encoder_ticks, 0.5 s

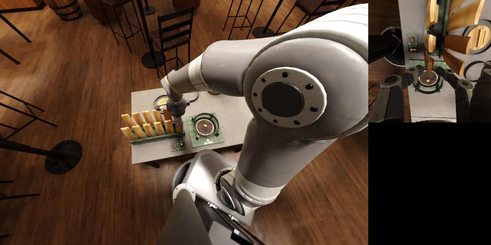R joints -53 15 9 124 -16 48 13, 267 372 274, 0 0 -100, 78 62 0, 28, tips 0 -27 176, 30 125 157, 0 25 178, -30 124 157. Torso joints 830. Base. Camera -7 185 917, 37 20 -91, 47 -88 0
1449,2218,2152,3458,1863,2595,2196,28,0,-27,176,30,125,157,0,25,178,-30,124,157,830,0,0,2048

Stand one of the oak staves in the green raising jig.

1446,2247,2150,3467,1867,2550,2217,9,0,-17,176,30,124,157,0,15,178,-30,124,157,830,0,0,2048
